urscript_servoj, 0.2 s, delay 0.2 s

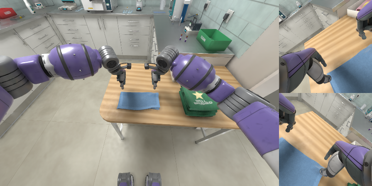R joints 82 29 -59 93 45 -87 50, 555 -89 893, -24 2 -97, 97 4 -24, 20, tips 15 23 124, 15 71 126, 6 44 74, -10 40 66. L joints 106 36 -94 93 63 -67 61, 557 99 891, -25 -3 -97, -97 5 25, 19, tips 15 -23 125, 15 -71 125, 6 -43 74, -10 -40 66. Torso joints 435. Base. Head 0 52. Camera 160 0 1311, 62 0 -78, 0 -100 0
servoj([1.4387, 0.5104, -1.0371, 1.6261, 0.7841, -1.5172, 0.8661]) # right
rq_move(203) # right
set_thumb([0.015, 0.023, 0.124]) # right
set_index([0.015, 0.071, 0.126]) # right
set_middle([0.006, 0.044, 0.074]) # right
set_ring([-0.010, 0.040, 0.066]) # right
servoj([1.8543, 0.6209, -1.6394, 1.6183, 1.1032, -1.1727, 1.0694]) # left
rq_move(203) # left
set_thumb([0.015, -0.023, 0.125]) # left
set_index([0.015, -0.071, 0.125]) # left
set_middle([0.006, -0.043, 0.074]) # left
set_ring([-0.010, -0.040, 0.066]) # left
set_torso([0.435])
set_base([0.000, 0.000, 0.0000])
set_head([-0.0017, 0.9019])

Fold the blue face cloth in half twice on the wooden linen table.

servoj([1.4210, 0.5662, -1.0395, 1.7398, 0.7960, -1.4729, 0.7761]) # right
rq_move(193) # right
set_thumb([0.015, 0.020, 0.124]) # right
set_index([0.015, 0.073, 0.126]) # right
set_middle([0.006, 0.043, 0.074]) # right
servoj([1.8508, 0.6810, -1.6244, 1.6844, 1.1090, -1.0942, 0.9384]) # left
rq_move(194) # left
set_thumb([0.015, -0.021, 0.125]) # left
set_index([0.015, -0.073, 0.125]) # left
